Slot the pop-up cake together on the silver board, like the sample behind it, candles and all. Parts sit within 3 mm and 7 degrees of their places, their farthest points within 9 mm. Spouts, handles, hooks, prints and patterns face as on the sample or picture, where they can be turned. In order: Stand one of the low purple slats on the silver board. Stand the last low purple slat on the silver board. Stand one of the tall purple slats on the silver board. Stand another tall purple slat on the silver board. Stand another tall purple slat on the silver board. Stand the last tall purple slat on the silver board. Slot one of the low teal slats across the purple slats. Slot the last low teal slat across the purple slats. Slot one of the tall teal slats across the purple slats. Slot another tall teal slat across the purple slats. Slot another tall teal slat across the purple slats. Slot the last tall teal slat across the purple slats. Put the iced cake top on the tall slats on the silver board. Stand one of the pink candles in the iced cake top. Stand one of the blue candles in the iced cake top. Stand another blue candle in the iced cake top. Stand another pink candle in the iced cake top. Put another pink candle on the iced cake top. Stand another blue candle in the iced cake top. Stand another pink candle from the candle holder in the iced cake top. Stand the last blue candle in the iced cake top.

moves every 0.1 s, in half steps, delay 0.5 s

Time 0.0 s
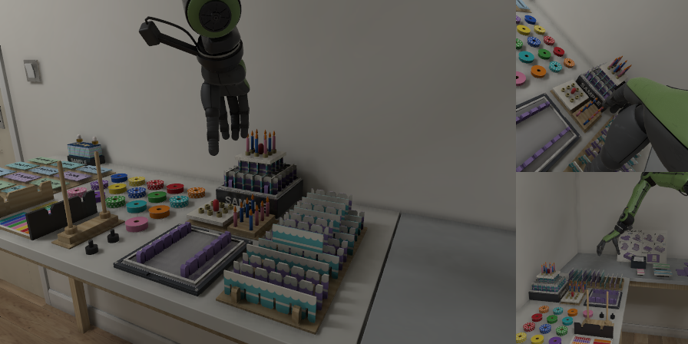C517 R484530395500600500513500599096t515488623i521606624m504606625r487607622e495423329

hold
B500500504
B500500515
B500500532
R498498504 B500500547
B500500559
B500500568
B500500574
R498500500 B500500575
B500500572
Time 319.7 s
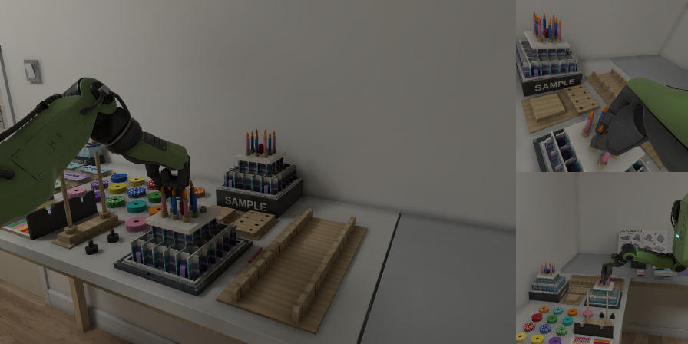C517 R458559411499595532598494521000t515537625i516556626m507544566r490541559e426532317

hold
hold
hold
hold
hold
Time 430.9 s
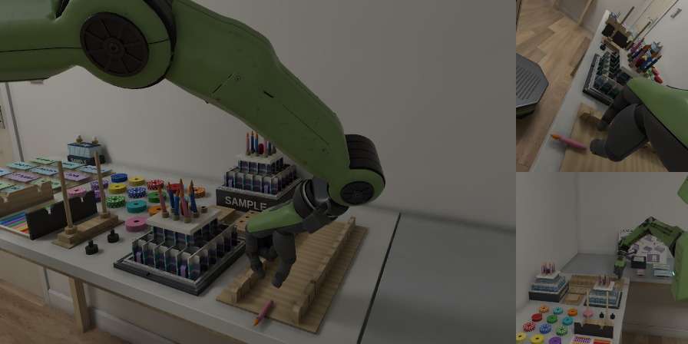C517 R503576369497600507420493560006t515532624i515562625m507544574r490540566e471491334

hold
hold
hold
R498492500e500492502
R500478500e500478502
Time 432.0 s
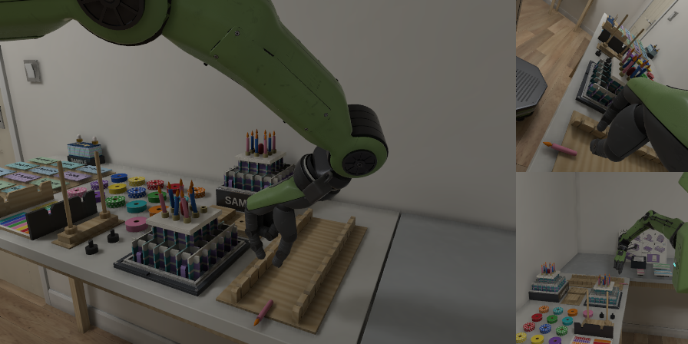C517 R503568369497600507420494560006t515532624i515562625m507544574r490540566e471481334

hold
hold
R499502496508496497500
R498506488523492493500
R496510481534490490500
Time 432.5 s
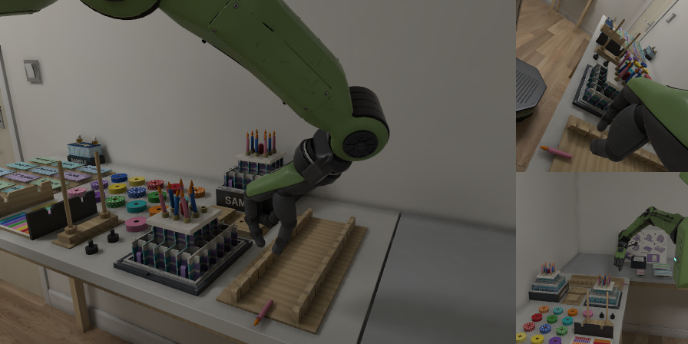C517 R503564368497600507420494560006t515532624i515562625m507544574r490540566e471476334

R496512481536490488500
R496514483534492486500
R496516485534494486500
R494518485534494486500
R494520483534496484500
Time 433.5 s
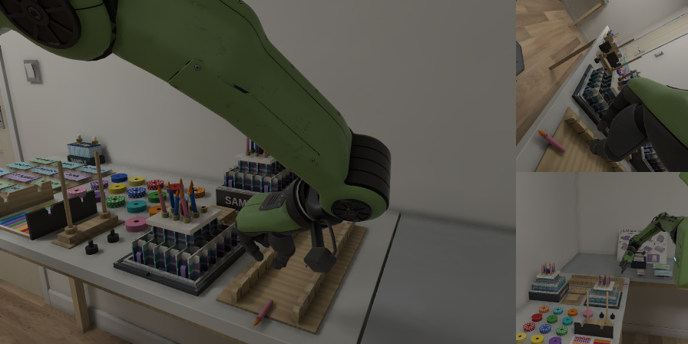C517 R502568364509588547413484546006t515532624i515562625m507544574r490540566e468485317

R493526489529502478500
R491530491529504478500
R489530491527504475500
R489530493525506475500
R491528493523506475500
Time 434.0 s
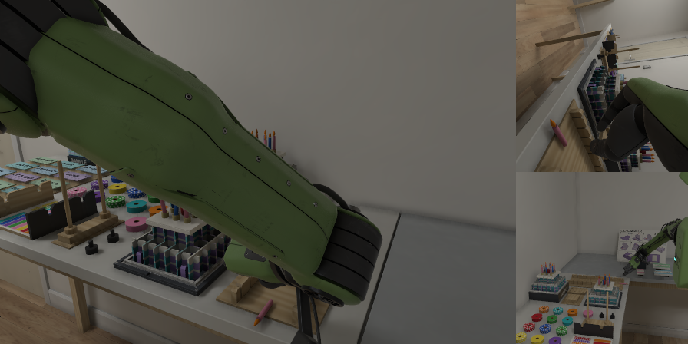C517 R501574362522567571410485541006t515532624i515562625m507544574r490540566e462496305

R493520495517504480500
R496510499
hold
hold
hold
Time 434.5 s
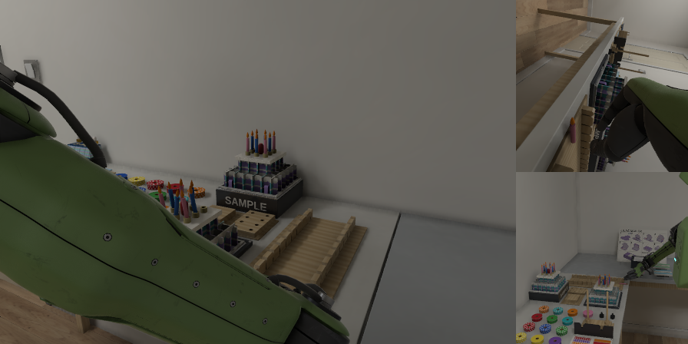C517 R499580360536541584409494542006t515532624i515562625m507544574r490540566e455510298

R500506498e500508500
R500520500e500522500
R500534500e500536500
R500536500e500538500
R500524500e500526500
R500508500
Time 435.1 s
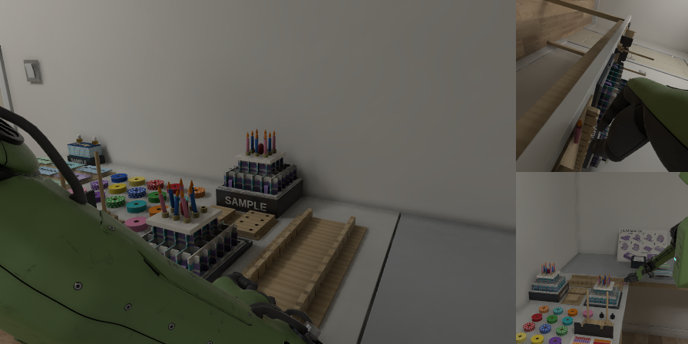C517 R499582360540534585410498543006t515532624i515562625m507544574r490540566e452515297

hold
hold
hold
hold
R500502500
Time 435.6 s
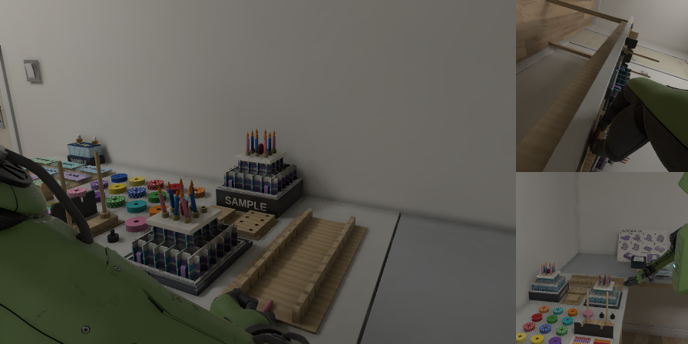C517 R499589359540535585410498543006t515532624i515562625m507544574r490540566e452522297

hold
R500502500
hold
hold
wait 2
R498500502
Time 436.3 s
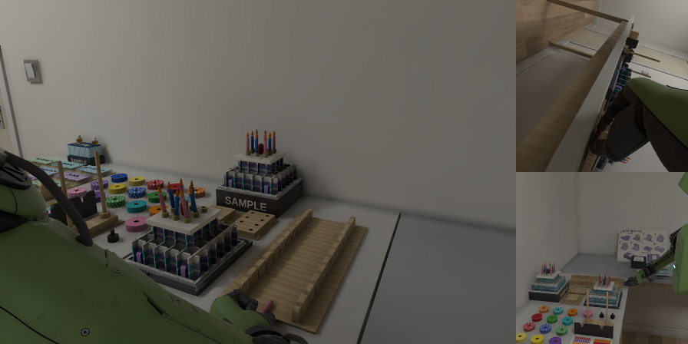C517 R499589359540535585410498543006t515532624i515562625m507544574r490540566e452522297

R498502502
R500504500
hold
R500500500
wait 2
Rt500504500i501495500
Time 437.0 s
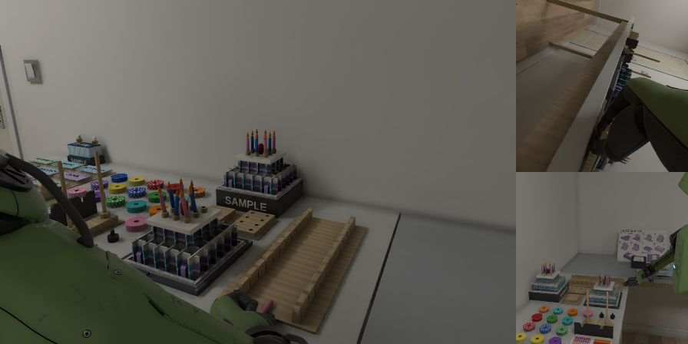C517 R499589359540535585410498543006t515532624i515562625m507544574r490540566e452522297

hold
Rt500504500i501495500
Rt500504500i500495500
Rt500505500i500495500
Rt500503499i500496499
Rt500505498i501494497m500500497r500500497
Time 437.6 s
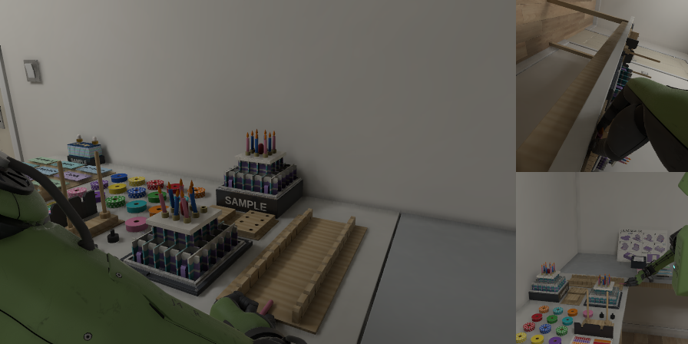C517 R499590359539535585410498543002t515534624i516559626m507544574r490540566e452523297

hold
Rt500509498i501492498m500500497r500500497
Rt501509498m500500497r500500497
Rm500500497
hold
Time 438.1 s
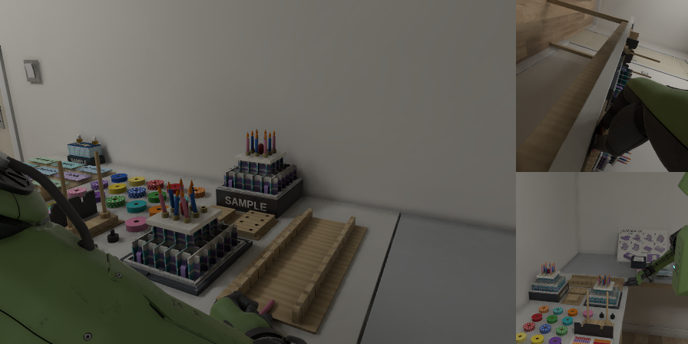C517 R499590359539535585410498543000t515536625i516555626m507544574r490540566e452523297

Rm500500497r500501498
R500496500
R500486500e498488500
R500474500e498476500
R498470500e498472500
R498476500e498478500
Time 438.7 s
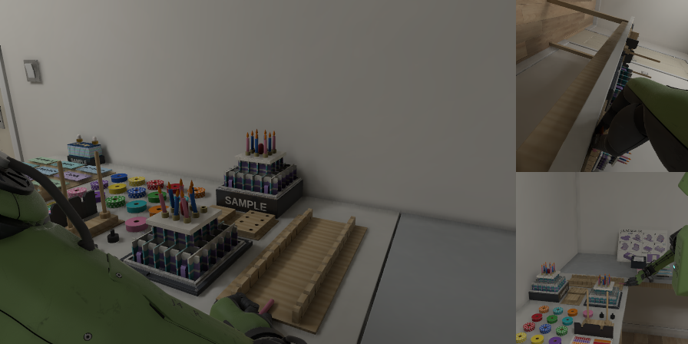C517 R499590359539535585410498543000t515537625i516555626m507544569r490540561e452523297

hold
hold
hold
hold
hold
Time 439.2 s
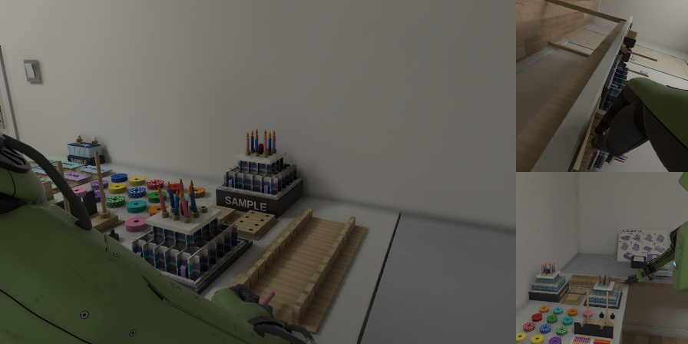C517 R499586359540535585410498543000t515537625i516555626m507544566r490541559e452518297

R504488517495502511500
R508478531489502523500
R511472542484502530500
R509470543482504532500
R507470543480504532500
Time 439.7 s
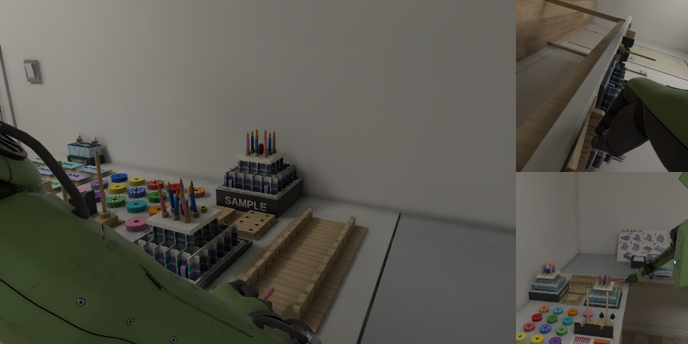C517 R499584359540535585410498543000t515537625i516555626m507544566r490541559e452517297

R503470541480506530500
R501470542480506530500
R499468542480508530500
R495468542480508530500
R493470541480508530500
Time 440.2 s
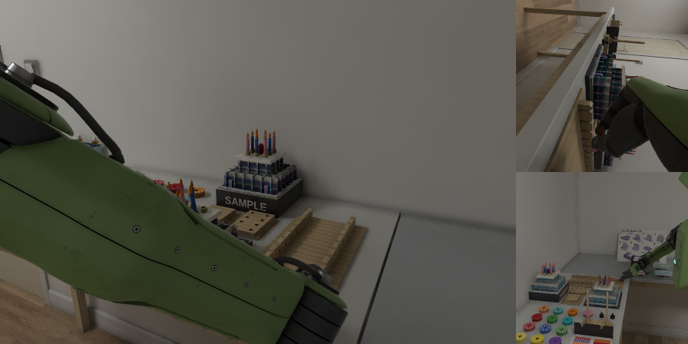C517 R501579368532553579413484546000t515537625i516555626m507544566r490541559e456511300

R489470541480510528500
R487470541480510528500
R485470540478510527500
R485472540478512527500
R483472540478512527500
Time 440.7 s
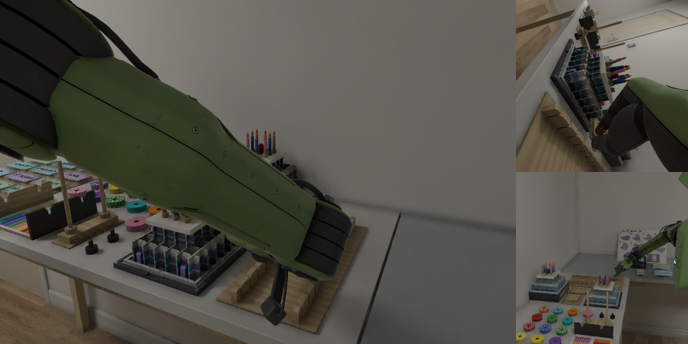C517 R500572378519573565422471556000t515537625i516555626m507544566r490541559e462500305

R479474540478512527500
R477474539477514525500
R475474539477514525500
R473474537477514523500
R471476537477516523500
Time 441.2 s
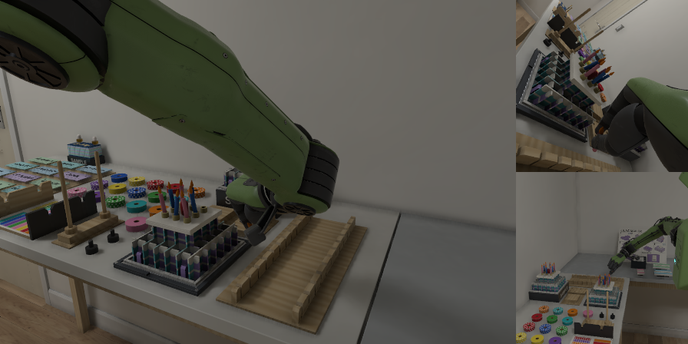C517 R496565388505587548437465569000t515537625i516555626m507544566r490541559e466490312

R471476537477518523500
R467476536477518523500
R465478534477518521500
R465478534477520521500
R466480532477520519500
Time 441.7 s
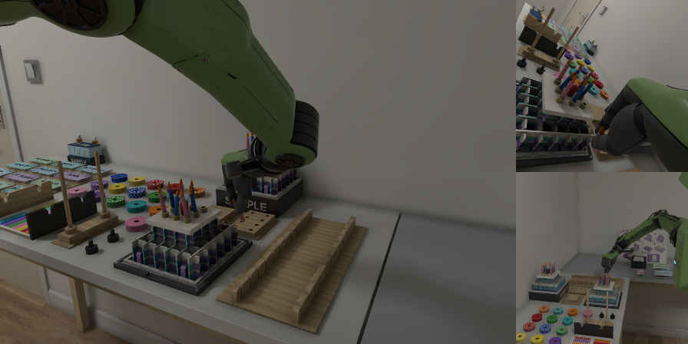C517 R489559397489595529454469583000t515537625i516555626m507544566r490541559e469481320

R464482532477520519500
R468484526482518516500
R475488521486514512500
R485492510493508507500
hold
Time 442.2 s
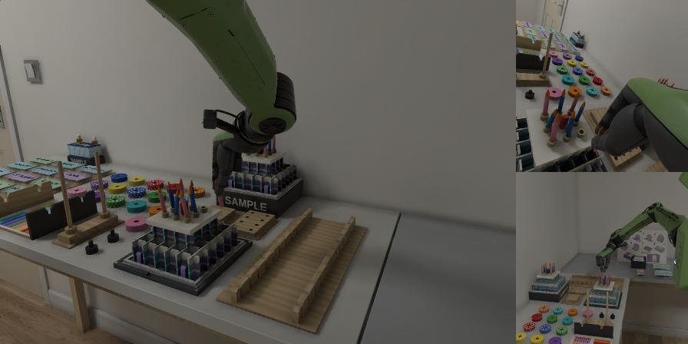C517 R480553406473596512474481595000t515537625i516555626m507544566r490541559e469471329

hold
R500500500500500500500
R500500500
hold
R498500502
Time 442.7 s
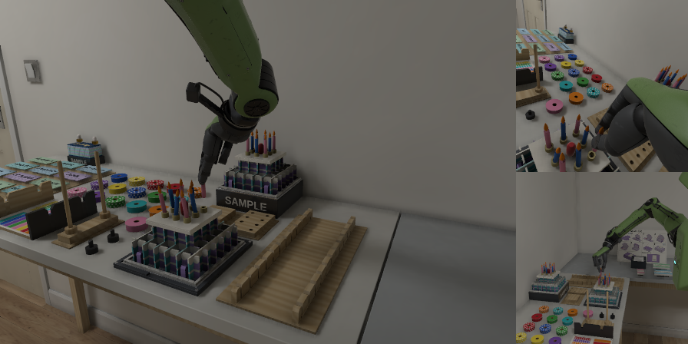C517 R473550411464593503487492599000t515537625i516555626m507544566r490541559e469465335

R498500502500500498500
hold
hold
hold
R498502500
R498512500e500512502
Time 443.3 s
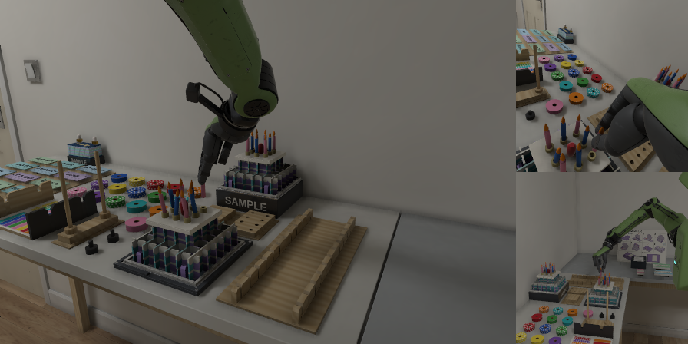C517 R473550411464593503487492599000t515537625i516555626m507544566r490541559e469465335

R500524500e500522502
R500524500e500524502
Re500512502
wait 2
R500500500
hold
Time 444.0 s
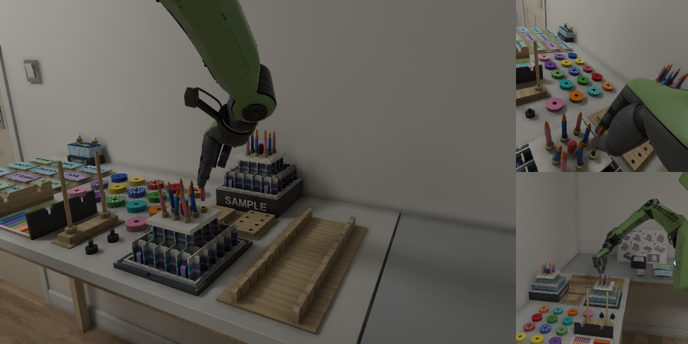C517 R473553411464593503487492599000t515537625i516555626m507544566r490541559e469467335

hold
R500504500e500504502
R498506502e500508502
R498506502e500508502
hold
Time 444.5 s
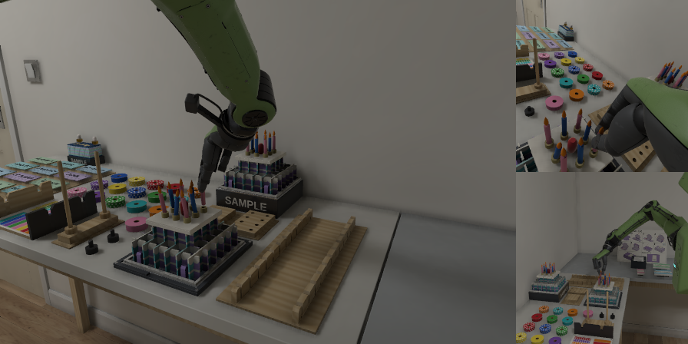C517 R473554411464593503487492599000t515537625i516555626m507544566r490541559e469468335

R500500500
hold
hold
hold
R500502500
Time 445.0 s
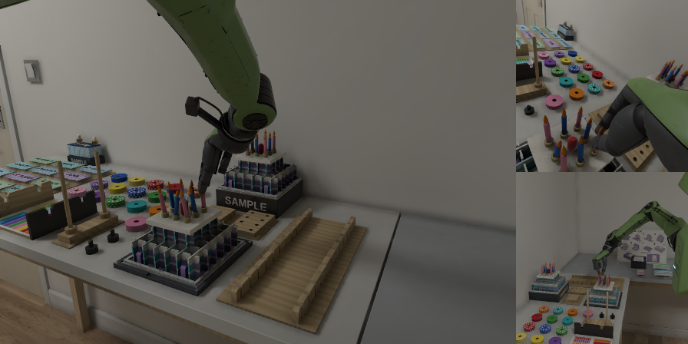C517 R473555411464593503487492599000t515537625i516555626m507544566r490541559e469469335

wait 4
R500502500
hold
R500502500e500504502
hold
hold
hold
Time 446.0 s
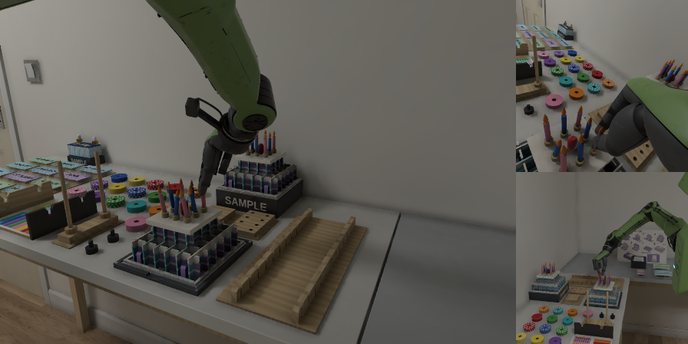C517 R473556411464593503487492599000t515537625i516555626m507544566r490541559e469470335

hold
R498502500
R498506500e500506502
R500508500e500510502
hold
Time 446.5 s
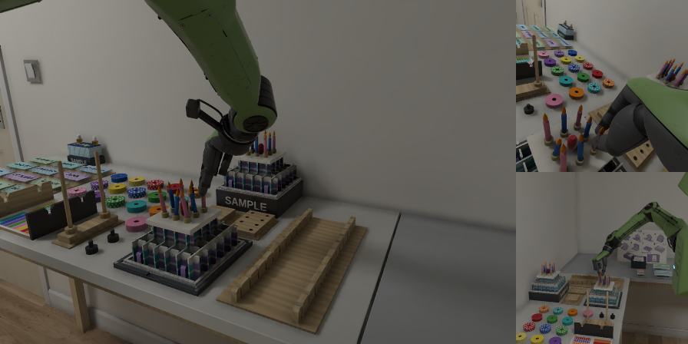C517 R473556411464593503487492599000t515537625i516555626m507544566r490541559e469470335

hold
Rt502507498
hold
hold
hold
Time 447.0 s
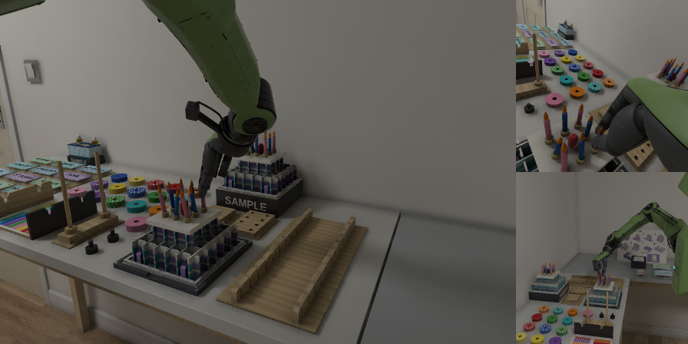C517 R473557411464593503487492599000t515537625i516555626m507544566r490541559e469471335

hold
hold
R498502500
R498504500e500504502
R500504500e500506502
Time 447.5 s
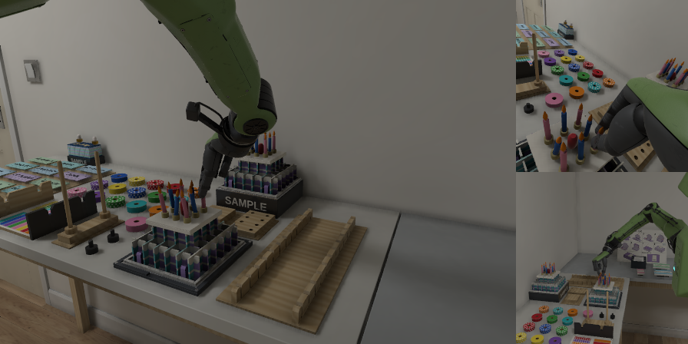C517 R473557411464593503487492599000t515537625i516555626m507544566r490541559e469471335

hold
hold
hold
Rt500505499i501493498
Rt500502499i500498499
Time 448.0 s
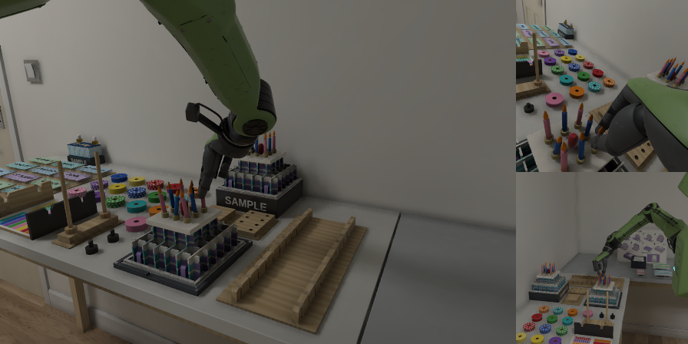C517 R473558411464593503487492599000t515537625i516555626m507544566r490541559e469471335

Rt500499500i500501500
Rt500498500i499503500
Rt500497500i499503500
Rt500496500i499504500
Ri499506500m500499503r500499503
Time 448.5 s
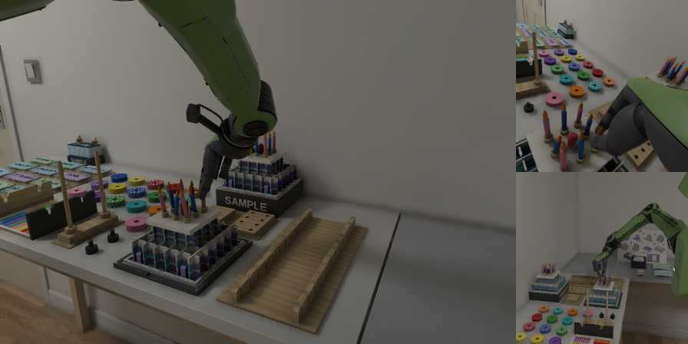C517 R473558411464593503487492599000t515536625i516555626m507544566r490541559e469472335

Rt500499499i500504499m500500505r500499505
Rm500500505r500499505
Rm500500504
Rr500500502
Rm500500502
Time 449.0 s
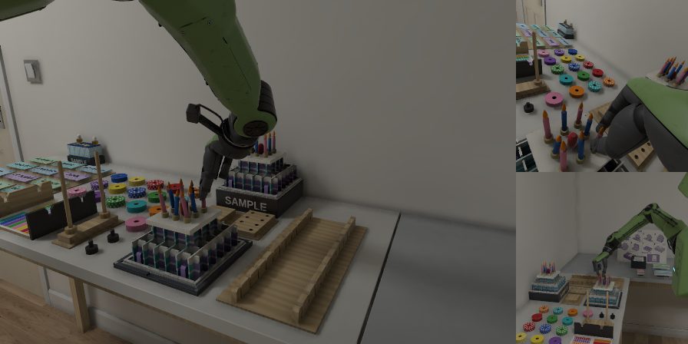C517 R473558411464593503487492599003t515533625i516558626m507544566r490541559e469472335

Ri500499500
hold
hold
R498496500
R500484500e500484502
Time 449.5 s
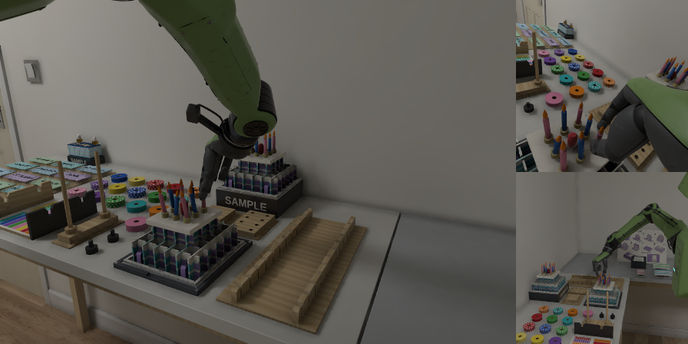C517 R473558411464593503487492599006t515532624i516562625m507543573r490540565e469472335

R500468500e500468502
R500452500e500456502
R498442500e500448502
R498440500e500448502
R498446500e500450502
R498452498e500452502
R498458498e500456502
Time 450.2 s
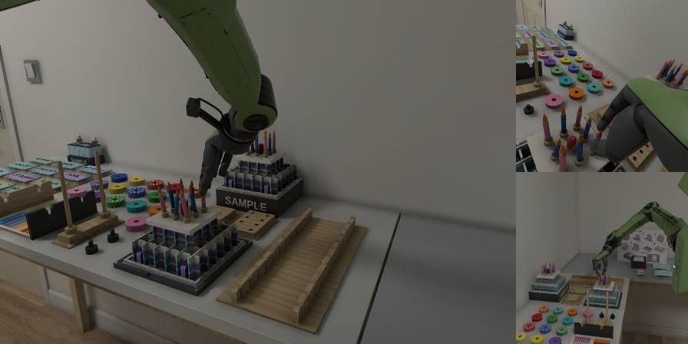C517 R473555411464593503487492599005t515532624i516561625m507544574r490540566e469469335

R498470498e502462500
R498484498e500478500
hold
hold
hold
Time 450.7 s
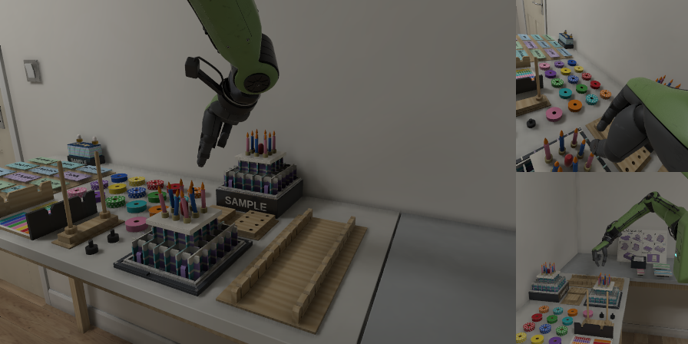C517 R473540411464593503487491599005t515532624i516561625m507544574r490540566e469455336

hold
R495510495507488493500t500499500i499502500
R491520489514478486500
R490526485517474480500
R490526487517474480500
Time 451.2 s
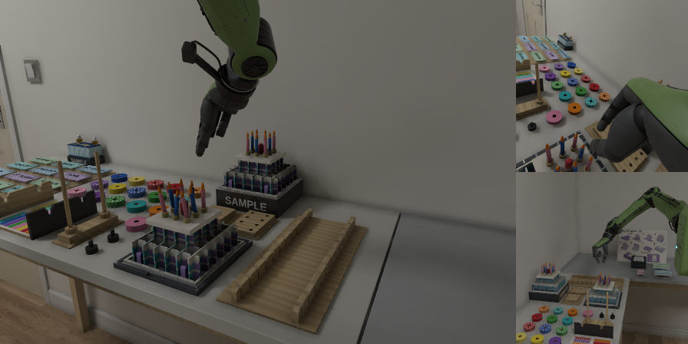C517 R473537411464593503487492599005t515532624i516561625m507544574r490540566e469450335

R488526486519474480500
R487524488519474480500
R487520490519476480500
R487522490517476480500
R487522490519476478500
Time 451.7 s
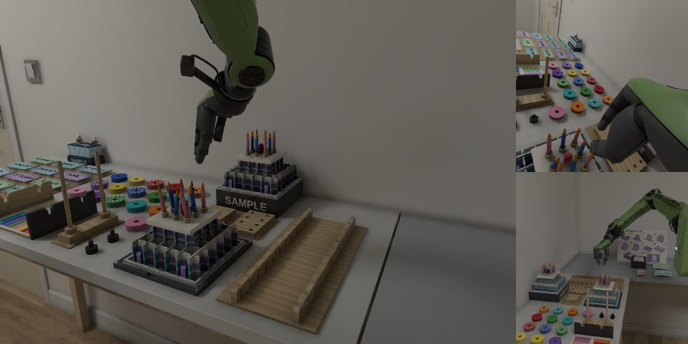C517 R472540409472596507474486596007t515531624i515563625m507544574r490540566e469453333

R489518491519478480500
R493510495512486487500
hold
hold
R500500502
